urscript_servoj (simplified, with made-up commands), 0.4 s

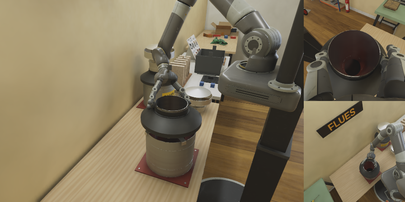R joints 15 46 22 118 9 67 -81, 359 193 350, -56 56 -61, 71 71 1, 149, tips 0 -88 177, 30 100 174, 0 85 179, -30 100 174. Torso joints 944. Camera -60 932 809, 51 -72 -47, -82 -58 0
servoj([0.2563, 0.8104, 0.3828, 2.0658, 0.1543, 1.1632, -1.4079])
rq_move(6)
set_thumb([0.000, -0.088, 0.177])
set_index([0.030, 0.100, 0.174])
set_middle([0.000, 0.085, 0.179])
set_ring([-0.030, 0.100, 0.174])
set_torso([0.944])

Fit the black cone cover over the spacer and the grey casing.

servoj([0.2455, 0.9060, 0.3647, 2.0321, 0.1614, 1.1003, -1.4168])
rq_move(30)
set_thumb([0.000, -0.046, 0.184])
set_middle([0.000, 0.015, 0.179])
set_ring([-0.030, 0.094, 0.176])
